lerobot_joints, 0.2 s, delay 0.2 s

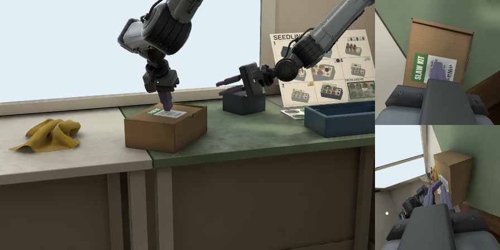R joints -56 7 -32 106 26 24 87, 186 -85 158, 95 9 -30, -31 3 -95, 18. L joints 28 22 -61 90 -63 -35 28, 342 -19 110, -5 -42 -91, -99 12 0, 0. Torso joints 753. Base. Camera -260 1592 521, 31 -91 -27, -95 -31 -2
{"right_j1.pos": -55.8, "right_j2.pos": 6.7, "right_j3.pos": -32.4, "right_j4.pos": 105.9, "right_j5.pos": 26.1, "right_j6.pos": 24.4, "right_j7.pos": 87.3, "right_grip.pos": 20, "left_j1.pos": 27.7, "left_j2.pos": 21.9, "left_j3.pos": -61.2, "left_j4.pos": 90.1, "left_j5.pos": -63.2, "left_j6.pos": -34.5, "left_j7.pos": 27.7, "left_grip.pos": 0, "t1.pos": 753.1, "forward.pos": 0.0, "left.pos": 0.0, "turn_left.pos": 0.0}

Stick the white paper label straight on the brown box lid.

{"right_j1.pos": -55.9, "right_j2.pos": 6.6, "right_j3.pos": -32.4, "right_j4.pos": 105.9, "right_j5.pos": 26.2, "right_j6.pos": 24.7, "right_j7.pos": 87.4, "right_grip.pos": 20, "left_j1.pos": 26.9, "left_j2.pos": 22.2, "left_j3.pos": -61.6, "left_j4.pos": 89.9, "left_j5.pos": -62.0, "left_j6.pos": -34.5, "left_j7.pos": 26.6, "left_grip.pos": 0, "t1.pos": 753.1, "forward.pos": -0.2, "left.pos": -0.1, "turn_left.pos": 0.0}
